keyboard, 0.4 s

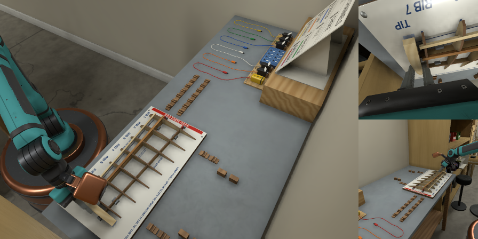R -299 776 299, 43 85 -29, 55 0 83, 20. Camera 823, -3 77 63, 100 4 0

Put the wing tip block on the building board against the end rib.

> f4 x2
